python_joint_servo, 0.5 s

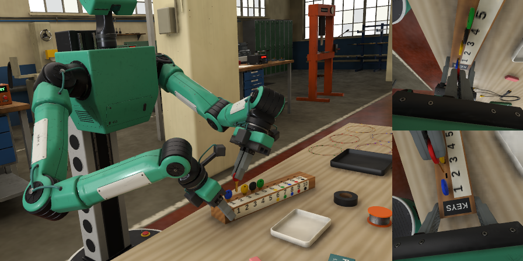R joints 37 32 -28 91 -113 84 -40, 662 -203 23, 21 53 -82, 93 -36 0, 60. L joints 63 -8 -40 54 -116 96 115, 675 -139 101, -19 -50 -85, 93 -36 0, 3. Torso joints 547. Camera 1106 -876 441, -59 77 -24, 81 59 -7
right.servo_j([0.646, 0.555, -0.487, 1.589, -1.968, 1.459, -0.705])
right.gripper.move(0.060)
left.servo_j([1.092, -0.141, -0.697, 0.945, -2.030, 1.681, 2.006])
left.gripper.move(0.003)
torso.move(0.547)

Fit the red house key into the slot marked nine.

right.servo_j([0.646, 0.556, -0.487, 1.592, -1.969, 1.459, -0.704])
right.gripper.move(0.045)
left.servo_j([1.135, -0.043, -0.631, 0.962, -1.990, 1.777, 1.949])
left.gripper.move(0.000)
torso.move(0.546)
